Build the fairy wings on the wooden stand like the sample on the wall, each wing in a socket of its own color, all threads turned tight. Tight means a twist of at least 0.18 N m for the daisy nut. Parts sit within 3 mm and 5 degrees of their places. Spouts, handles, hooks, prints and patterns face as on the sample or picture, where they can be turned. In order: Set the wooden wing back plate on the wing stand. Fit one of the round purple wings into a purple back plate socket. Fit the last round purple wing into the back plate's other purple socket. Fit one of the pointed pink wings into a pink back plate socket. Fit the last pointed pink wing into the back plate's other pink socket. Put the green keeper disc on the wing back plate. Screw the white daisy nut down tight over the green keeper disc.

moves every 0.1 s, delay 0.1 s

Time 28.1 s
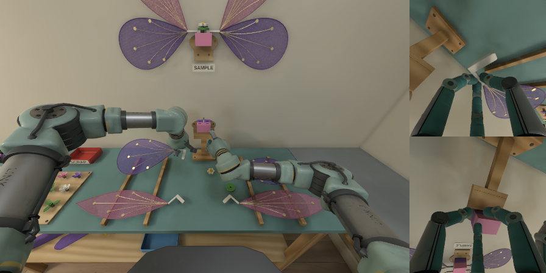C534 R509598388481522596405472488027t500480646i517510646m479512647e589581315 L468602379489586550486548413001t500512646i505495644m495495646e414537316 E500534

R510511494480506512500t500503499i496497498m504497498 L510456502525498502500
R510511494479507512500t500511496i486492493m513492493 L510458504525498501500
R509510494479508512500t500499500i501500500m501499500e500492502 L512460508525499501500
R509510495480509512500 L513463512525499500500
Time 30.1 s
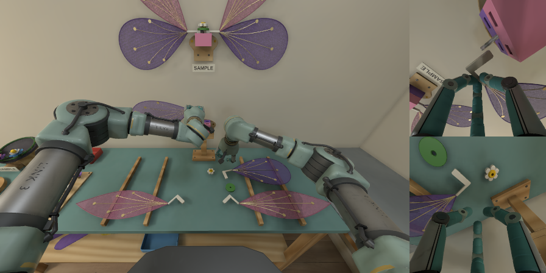C534 R525619381497595532450470582024t500480647i517510647m483510646e583571319 L485566404491507599487599492001t500512646i504495644m494496646e429538320 E500534

R511512496481516501500
R510513495481515501500
R510512495482514501500
R509510495484512501500
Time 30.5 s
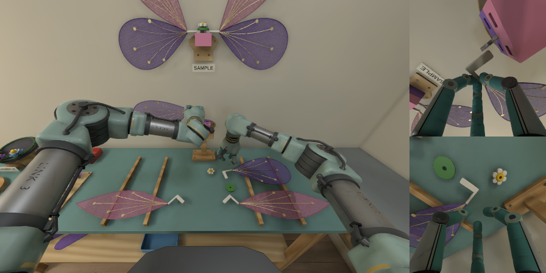C534 R528623379499599515464486592024t500480647i517510647m483510646e580569321 L485566404491507599487599492001t500512646i504495644m494496646e429538320 E500534

R507507496488510500500
R505504497492507500500
hold
hold
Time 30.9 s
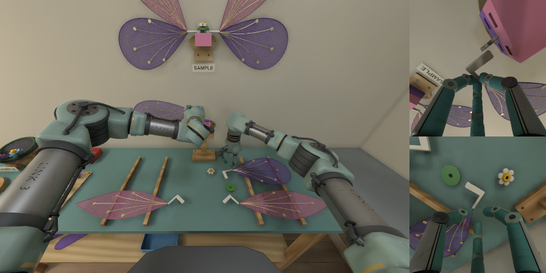C534 R531626378500600501474499596024t500480647i517510647m483510646e576568322 L485566404491507599487599492001t500512646i504495644m494496646e429538320 E500534

hold
R500499498
hold
hold
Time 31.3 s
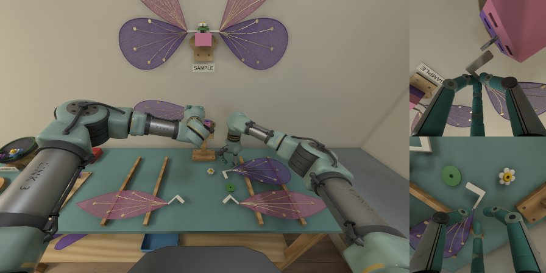C534 R531626378500600500474499597024t500480647i517510647m483510646e575568322 L485566404491507599487599492001t500512646i504495644m494496646e429538320 E500534

hold
L500500498501497501500
L500502498502494501500
L500504497503492502500
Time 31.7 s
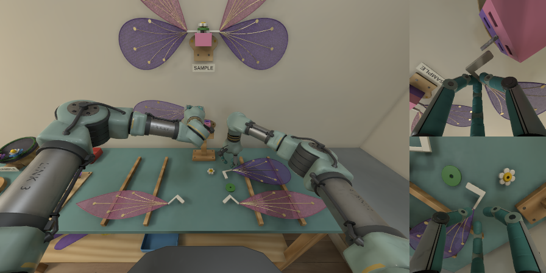C534 R531626378500600501474499597024t500480647i517510647m483510646e575568322 L485566404488506599487599492001t500512646i504495644m494496646e430539321 E500534

L500504497503492502500
L500504497
L500504497
hold
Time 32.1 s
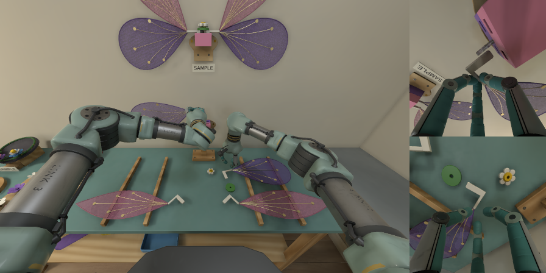C534 R531626378500600500474499597024t500480647i517510647m483510646e575569322 L485568403482504598486599494001t500512646i504495644m494496646e433542321 E500534

L499500498500499500500
hold
hold
hold
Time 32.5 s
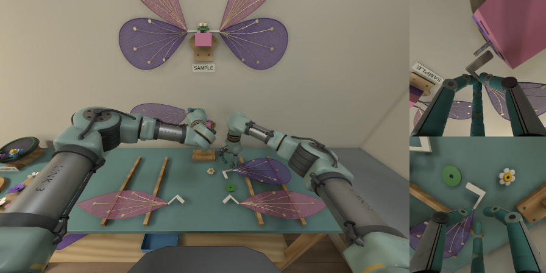C534 R531626378500600501474499597024t500480647i517510647m483510646e575568322 L485568403481504598486599494001t500512646i504495644m494496646e433543322 E500534

L500500498
L500502498
L500504498
L500505498
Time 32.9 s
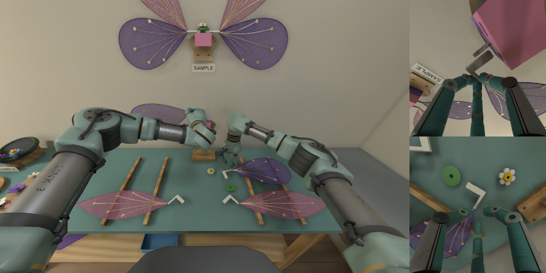C534 R531626378500600501474499597024t500480647i517510647m483510646e575568322 L485569403481504598486599494001t500512646i504495644m494496646e434543322 E500534

L499506499
L499506499
L499504499
Le502500500
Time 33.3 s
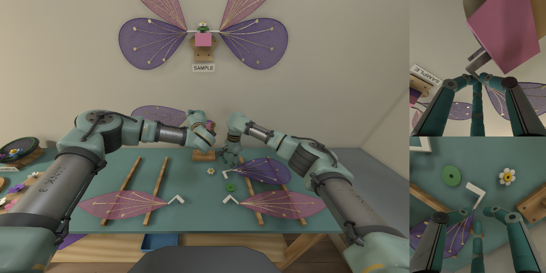C534 R531626378500600501474499597024t500480647i517510647m483510646e575569322 L485571403481504598486599493001t500512646i504495644m494496646e434545322 E500534

L500500498
hold
hold
hold
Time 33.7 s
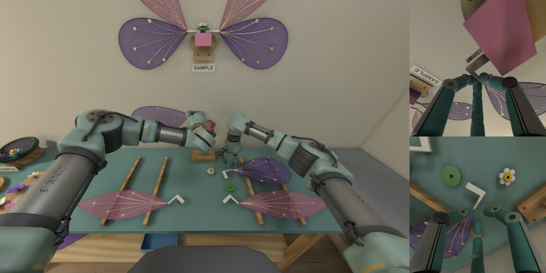C534 R531626378500600501474499597024t500480647i517510647m483510646e575568322 L485571403481504598486599494001t500512646i504495644m494496646e434545322 E500534

R500502499 L499500498
R499506499 L499502498
R498514500 L499506499
R498519500 L500510499
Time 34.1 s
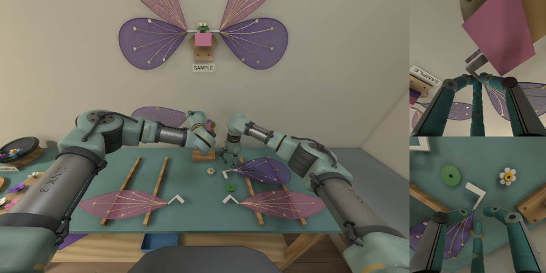C534 R531628378500600500474499597024t500480647i517510647m483510646e575570322 L485572403481504598486599494001t500512646i504495644m494496646e434546322 E500534

R498524500 L500514499
R498525499 L500516498
R498523499 L499515498e503510501
R499518499 L499511499e504507501
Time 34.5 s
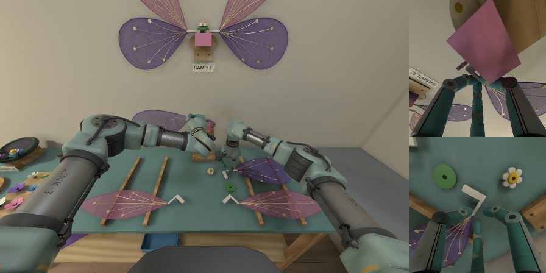C534 R530635378500600500474500597024t500480647i517510647m483510646e573573322 L485577403481504598486599493001t500512646i504495644m494496646e434548322 E500534

R500513499 L499507499e505504501
R500507498 L500504499
R500503498 L500502498
hold
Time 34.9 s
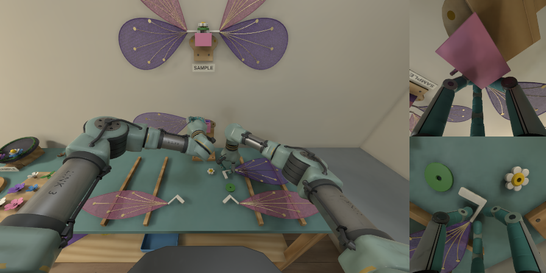C534 R530640378500600500474499597024t500480647i517510647m483510646e572577321 L485580403481504598486599494001t500512646i504495644m494496646e435550323 E500534

hold
hold
R500499499
Rt500505500i496498500m503498501 Lt500481489i482513485m522513483
R499499498500502500500t500506500i495497500 L499498499t500493497i493505496m508505495
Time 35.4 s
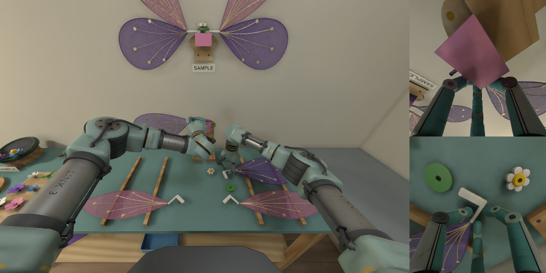C534 R530640379500600501474499597024t500480647i517510647m483510646e572577321 L485580403481504598486599494001t500512646i504494644m494496646e435550323 E500534

R499499497500504500500t500506500m504498500 Lt500501500i501500500m499500500
R500498496500504500500t500506500i495497500m506497500 L497497499t500502500i502499500m499499500
R500498496500504500500t500506500i495497500 L496497499t500503499i503499499m498499499
Rt500501500i497498500m505497500 L495497498t500503499i504499500m498499499
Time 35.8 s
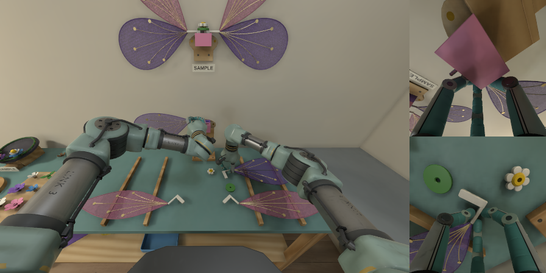C534 R530641378500600500477500597014t500486647i513507647m486508647e572577321 L485580403481504598486599493006t500514647i505493645m492494647e435550323 E500534

Rt500500499i500500499m506496499 L496498498t500505500i508498501m494497500
Rm507495499 L497498498i509498502
Rm507495499 Lt500501500m495498500
Rt500507497i494496497m507494495 Lt500499500m497499500
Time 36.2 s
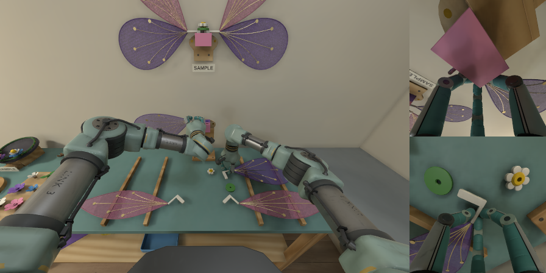C534 R530640378500600500479500598010t500486648i511507647m491507648e573577321 L484579403481504598486599494016t500519647i512491645m487492646e434550322 E500534

Rt500517492i482489490m517488487 Li501500501
Rt500525486i473484480m525483477
Rt500526484i474484479m526482476
Rm526482476
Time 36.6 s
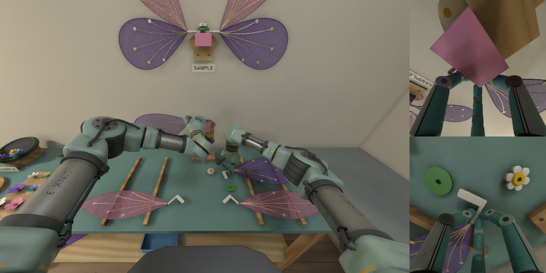C534 R530640378500600500479500598002t500488647i507505645m496505646e573577321 L483579403481504598486599494020t500518647i515490647m485491646e434550322 E500534

Ri475484479
hold
R500493498m525482477 L501498493
R500486498 L501498487
R500474498502501499500 L502499477498501498500
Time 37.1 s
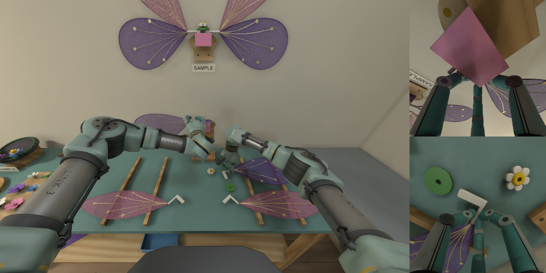C534 R530640378500600500479500598002t500488647i506505645m496505646e573577321 L483579403481504598486599494020t500518647i515491647m485491646e434550322 E500534

R499464498504501499500 L502500469495502496500e491502499
R498455499509501498500m526482476 L500504463491503493500e483497497
R496451499513501497500 L497508461487504490500
R495451499518502496500 L493512464484504488500
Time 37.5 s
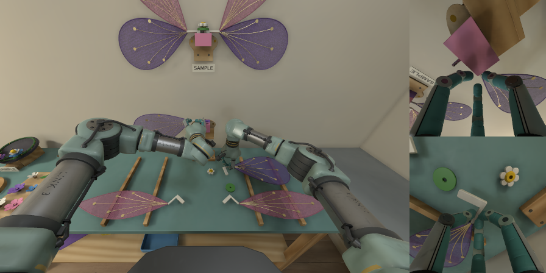C534 R530631378500600504480496598002t500488647i506505644m496505646e576571321 L484580395483509598489599489020t500518647i515491647m485491646e430551322 E500534

R493453500521502496500 L490516467482503486500
R492455500523503496500 L488517470481503485500
R491456500524503496500 L488519471480502484500e472499492
R491456501525503496500 L488519472480501484500e471496491
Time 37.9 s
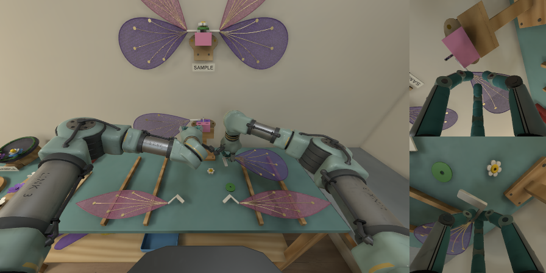C534 R528614379505596528482473595001t500488647i505505644m496505646e582561321 L482586383490531594505595469020t500518647i515491647m485491646e419549319 E500534

R490456501525503496500 L488518473480500485500e474499491
R490457501525503497500 L488519473480499485500e473499490
R490456501525503498500 L489518474480498485500
R490457502525503498500 L489518474480497485500
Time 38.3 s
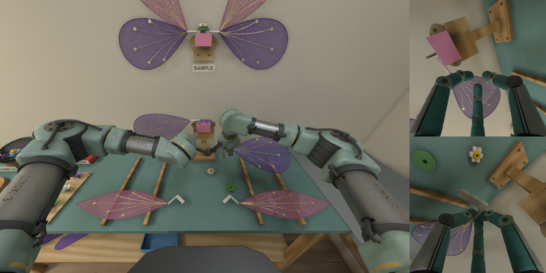C534 R525601380510584553484449584001t500488647i505505644m495505646e584556321 L478593375498552585520584450020t500518647i515491647m485491646e410549316 E500534

R490457504525502499500 L489518474479495486500
R489460507525501500500 L489518474479494487500
R487463512525501500500 L489519474479493488500
R485468517525500500500 L489519474479492489500
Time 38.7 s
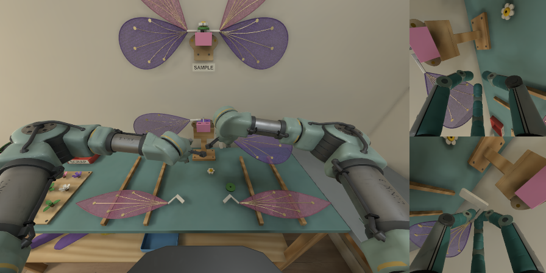C534 R523588383512569571485430570001t500488647i505505644m495505646e583552321 L476599368503567574534569436020t500518647i515491647m485491646e405549314 E500534

R483470522525500501500 L489519474478491490500
R482473526525499501500 L489519474478490491500
R482473527526499501500 L489519473478489492500
R482474528526498501500 L489520473479488494500
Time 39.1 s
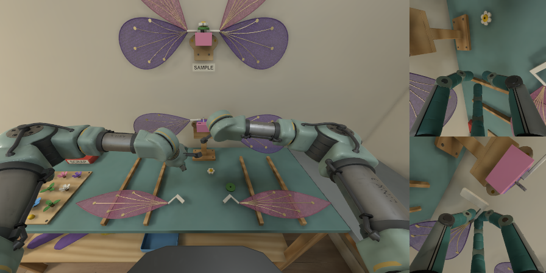C534 R517577391511545589487412546001t500488647i505505644m495505646e578554322 L472607358506584554549545425020t500518647i515491647m485491646e400549311 E500534

R482474527525497501500 L489521472479487495500
R483476525523497501500 L489522472478487497500
R485479522521497500500e486504503 L488522471478487498500
R488483517516497500500e487501503 L487523471478487499500
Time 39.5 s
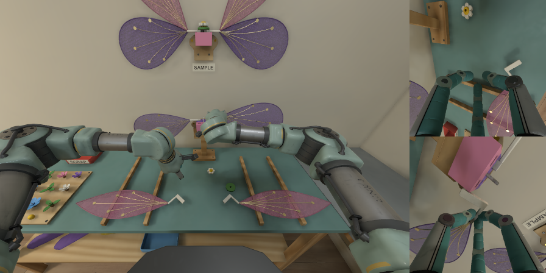C534 R512570399509523597487404524001t500488647i505505644m495505646e574557323 L469613350505593537560527425020t500518647i515491647m485491646e399549310 E500534

R491487512512498500500e491498502 L487524470478488500500
Re495499501 L488523472480489501500
L490520474482490502500
L493514480486492502500
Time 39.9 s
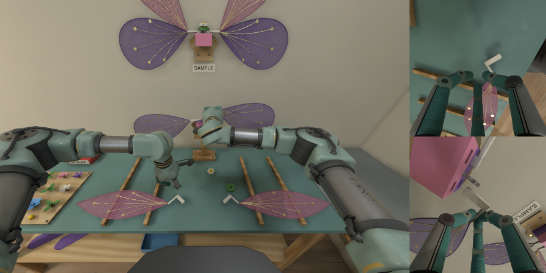C534 R508566404506508599487401509001t500488647i504505644m495504646e572557324 L464623339502599512571507430020t500518647i515491647m485491646e398551309 E500534

L495510485490494502500
hold
L499502495
L500500498499500500500
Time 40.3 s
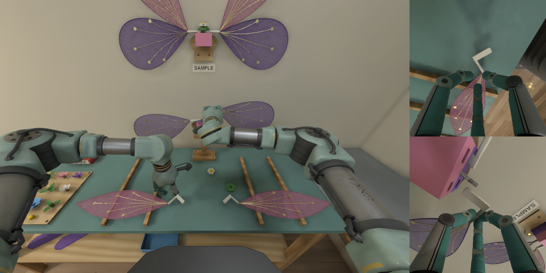C534 R508566404506508600487401508001t500488647i504505644m494504646e571557324 L463626335500600502575501434020t500518647i515491647m485491646e398552310 E500534

hold
hold
hold
R500499499501503499500 Lt500502500i502499500m498499500
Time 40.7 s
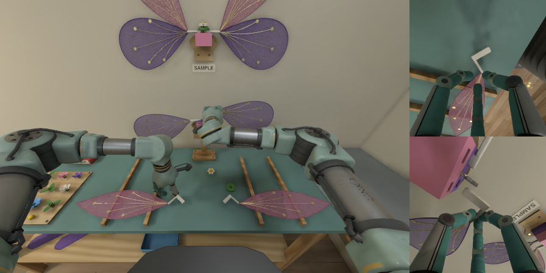C534 R508566404506508600487401508001t500488647i504505644m494504646e571557324 L462626335501600501575500434020t500518647i515491647m485491646e398552310 E500534

R500501499501507497500
R499503499500510496500
R499503498500510496500
R499504498500508497500
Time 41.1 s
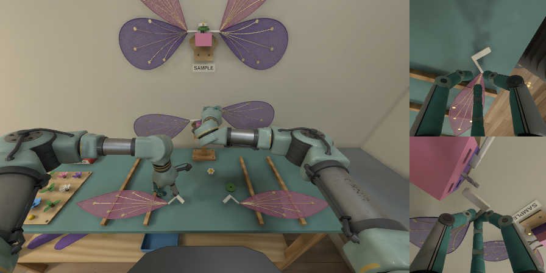C534 R508566404513507599485401509001t500488647i504505644m494504646e566559325 L462626335501600501575500434024t500520647i517490647m483490646e398552310 E500534

R501503498
hold
hold
hold
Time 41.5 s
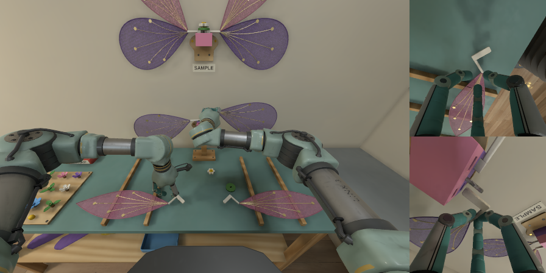C534 R508568404519507598484402510001t500488647i504505644m494504646e564561325 L463626335501600501575500434024t500520647i517490647m483490646e398552310 E500534

hold
hold
R499499499
R498499500
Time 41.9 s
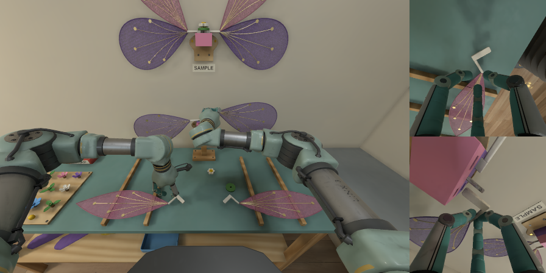C534 R508568404519507598484402510001t500488647i504505644m494504646e564561325 L462626335501600501575500434024t500520647i517490647m483490646e398552310 E500534

hold
R499500499
R500502499
R500504498
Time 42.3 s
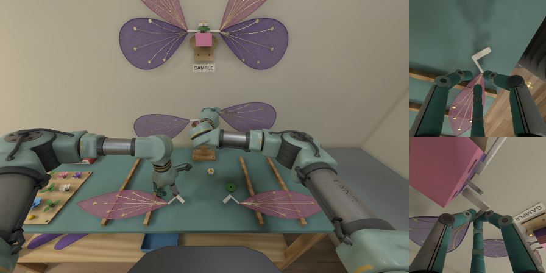C534 R508568405519507598484402510001t500488647i504505644m494504646e563561325 L462626335501600501575500434024t500520647i517490647m483490646e398552310 E500534

R501506498
R501506498
hold
R501501499
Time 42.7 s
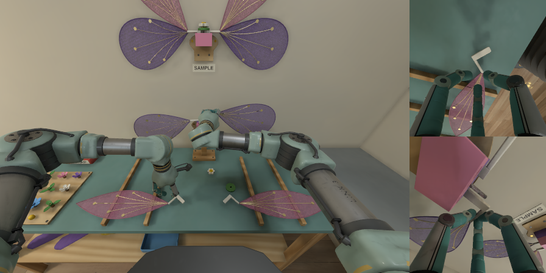C534 R507570405519507598484402510001t500488647i504505644m494504646e563563325 L462626335501600501575500434024t500520647i517490647m483490646e398552310 E500534

hold
hold
R501499498
hold
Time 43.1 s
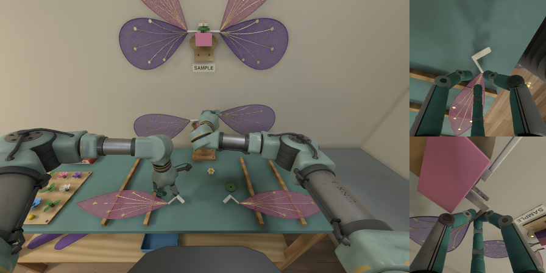C534 R507571405519507598484402510001t500488647i504505644m494504646e563563325 L462626335501600501575500434024t500520647i517490647m483490646e398552310 E500534

hold
hold
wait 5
R502500499 L501502499
R502502499 L502506500
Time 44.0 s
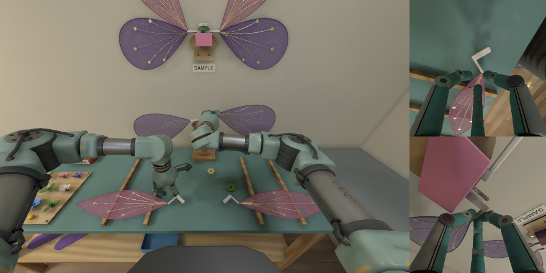C534 R508571405519507598484402510001t500488647i504505644m494504646e563563325 L462626335501600501575500434024t500520647i517490647m483490646e398552310 E500534

R502506499 L503514502
R501510498e498503500 L504520503
R501514498 L504525504
R501515498 L503526503
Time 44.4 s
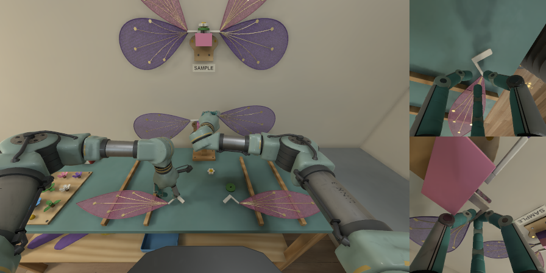C534 R508573405519507598484402510001t500488647i504505644m494504646e563564325 L463630336501600500575500434024t500520647i517490647m483490646e399554310 E500534

R501514499 L502523502
R501511499 L502519500
R500507499 L501513500
R500504498 L501508499
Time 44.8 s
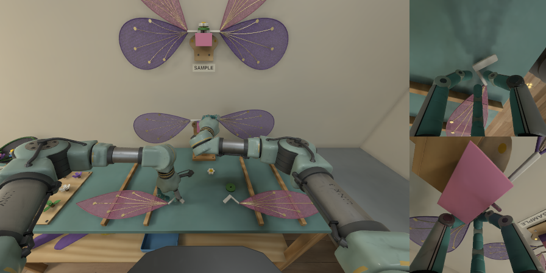C534 R508578405519507598484402510001t500488647i504505644m494504646e563566324 L464638336501600500575500434024t500520647i517490647m483490646e400560311 E500534

hold
R501500498 L501501499
hold
hold
